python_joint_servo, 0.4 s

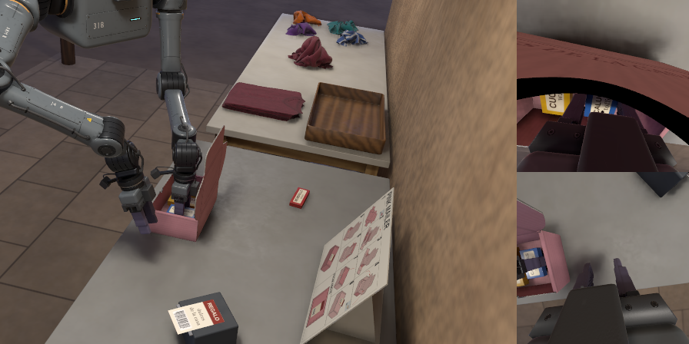R joints 64 51 -99 101 -42 -26 100, 477 -223 136, 30 16 -94, 46 -89 0, 40. L joints 8 -5 -35 74 -5 -84 69, 401 -15 35, 0 0 -100, 47 -88 0, 55. Torso joints 576. Base. Camera 1333 -995 1013, -48 71 -51, 78 62 12
right.servo_j([1.113, 0.890, -1.728, 1.760, -0.732, -0.454, 1.742])
right.gripper.move(0.040)
left.servo_j([0.148, -0.094, -0.609, 1.296, -0.095, -1.470, 1.196])
left.gripper.move(0.055)
torso.move(0.576)
base.move(0.000, 0.000, 0.000)

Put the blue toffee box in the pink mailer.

right.servo_j([1.113, 0.890, -1.728, 1.760, -0.732, -0.453, 1.742])
left.servo_j([0.158, -0.098, -0.613, 1.237, -0.089, -1.420, 1.194])
left.gripper.move(0.070)
